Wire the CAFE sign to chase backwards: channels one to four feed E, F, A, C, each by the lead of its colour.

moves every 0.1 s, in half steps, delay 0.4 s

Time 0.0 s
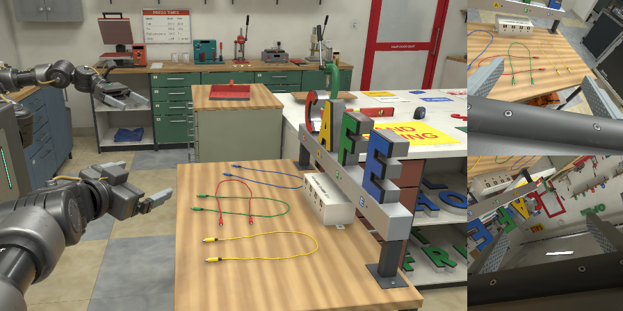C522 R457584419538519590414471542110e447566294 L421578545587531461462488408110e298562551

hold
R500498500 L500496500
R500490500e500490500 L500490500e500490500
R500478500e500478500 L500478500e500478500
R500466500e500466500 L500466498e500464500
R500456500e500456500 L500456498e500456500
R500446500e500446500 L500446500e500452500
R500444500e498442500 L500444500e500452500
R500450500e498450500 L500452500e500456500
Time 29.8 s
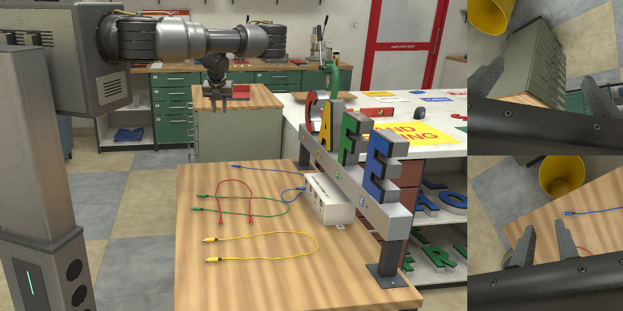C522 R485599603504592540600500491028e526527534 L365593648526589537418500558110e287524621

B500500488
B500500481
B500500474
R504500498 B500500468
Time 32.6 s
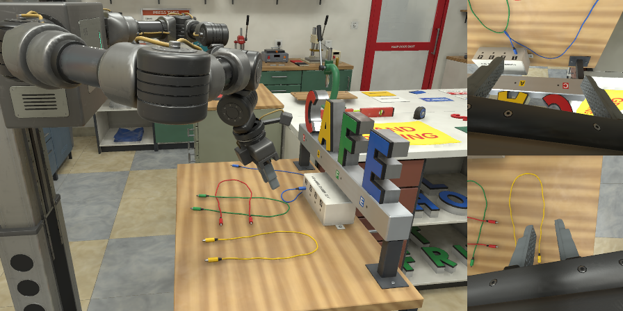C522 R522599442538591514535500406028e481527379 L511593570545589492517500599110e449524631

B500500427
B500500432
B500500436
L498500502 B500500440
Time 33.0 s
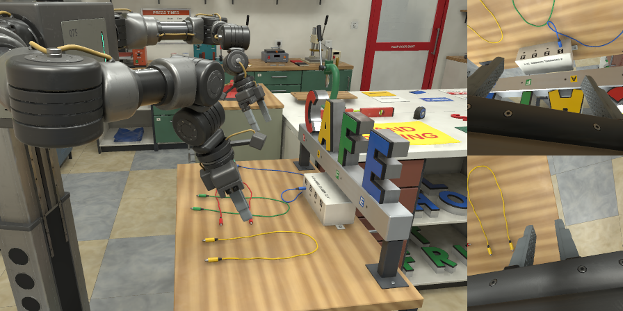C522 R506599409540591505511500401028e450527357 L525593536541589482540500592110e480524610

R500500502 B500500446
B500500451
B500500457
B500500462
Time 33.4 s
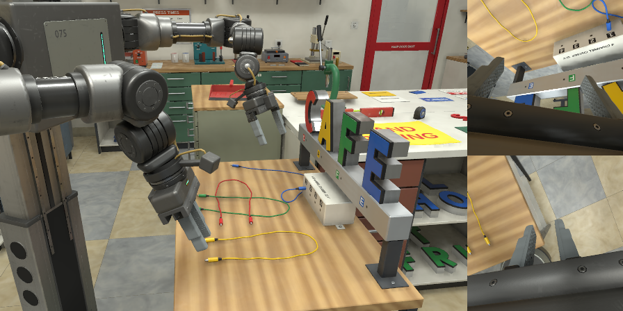C522 R487599385540591497492500400028e421527345 L530593506537589474557500582110e501524586

R502498502 L500500502 B500500468
B500500474
L500500504 B500500481
B500500488
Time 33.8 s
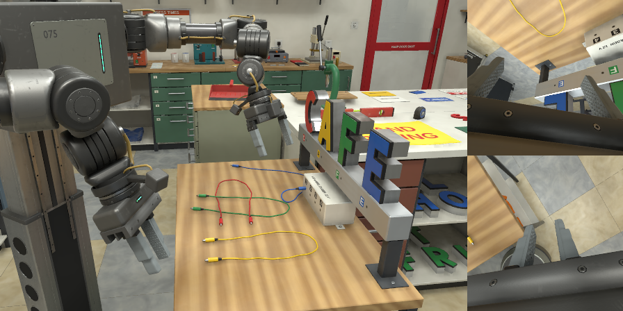C522 R471599371540591491478500402028e399527340 L530593485533589469568500574110e513524567

R502500504 L502500504 B500500494
hold
hold
hold
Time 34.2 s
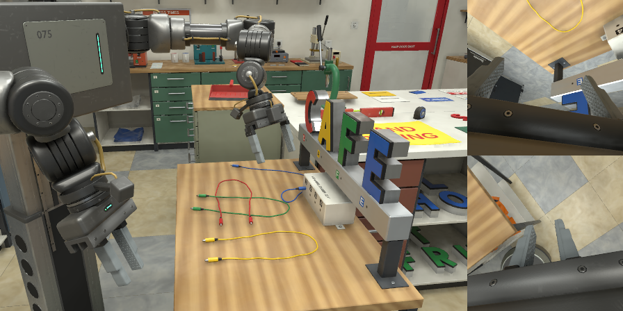C522 R462599365539591489471500404028e387527339 L529593474531589467573500569110e519524556

hold
L493522517500502500460
L487548535500506500460
L477580558504522502460
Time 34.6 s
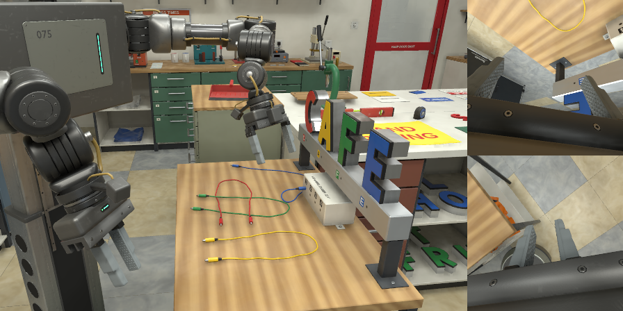C522 R462599365539591488471500404028e386527339 L530593474531589467573500568110e519524555

L471600573506538503460
L465614582509554505460
L464618584509562505460
L462616584509566505472e466536571
L463616582510564503500
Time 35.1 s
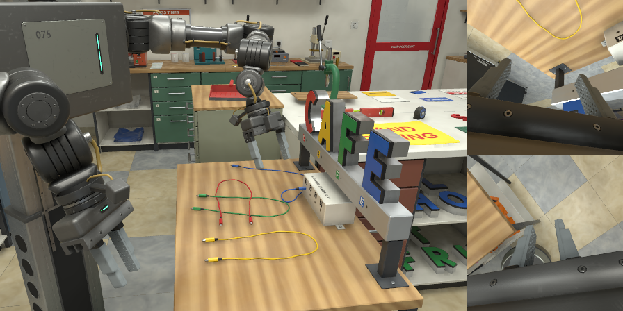C522 R462599365539591488471500404028e386527339 L527602479529590466577500564085e518530562

L470608567508550501500
L475600551506536499500
L484578528504520500500
L493554509
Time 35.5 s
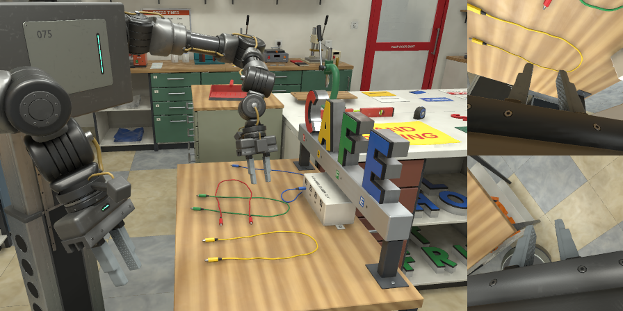C522 R462599365539591488471500404028e386527339 L520624495511593464595500530028e510540578

L498528500500502500500
hold
hold
hold
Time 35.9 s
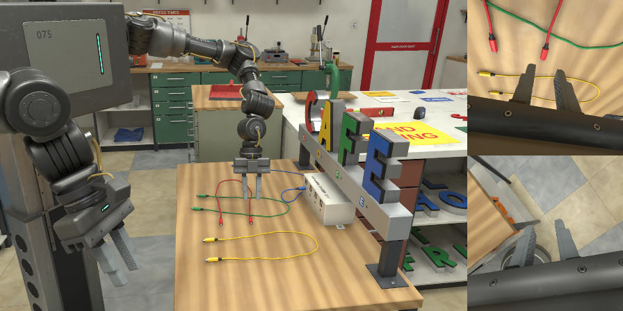C522 R462599365539591488471500404028e386527339 L514644505501594466600500504028e507547582

hold
L499518490
L498536482500498498500
L496548478
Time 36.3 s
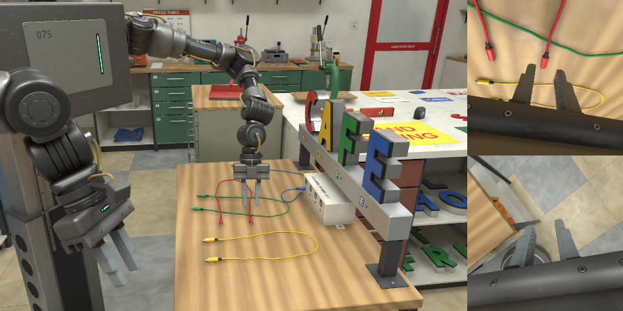C522 R462599365539591488471500404028e386527339 L514647505501594466600500503028e507549581

L500544482
L501536486500498500500
L499526490
hold
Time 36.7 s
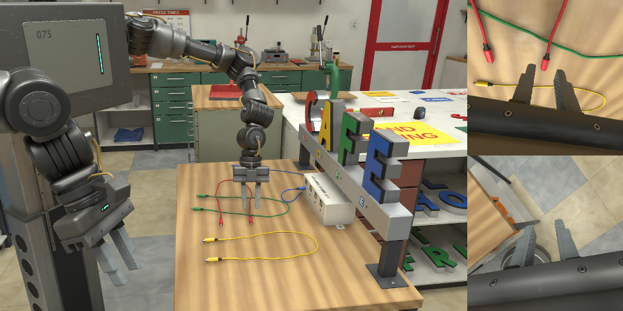C522 R462599365539591488471500404028e386527339 L514651504501594466600500503028e507551579

L500504498
hold
L500500500500500500472
hold
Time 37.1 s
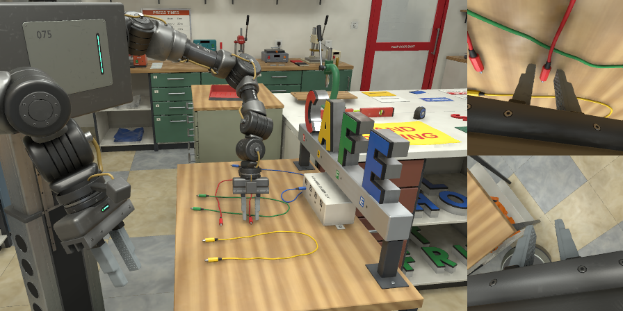C522 R462599365539591488471500404028e386527339 L514658501502594466600500504028e507556575

hold
hold
hold
hold
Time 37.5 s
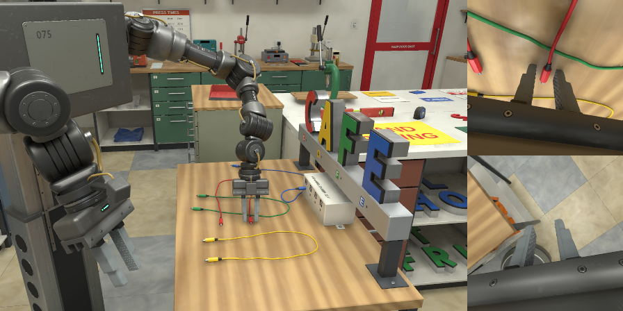C522 R462599365539591488471500404028e386527339 L514659500502594466600500504018e507557574

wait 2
L505474506500496500500e505478510
L513450511500486500500
L539438510500460500500
L559448505500436500500
L572462499500420500500
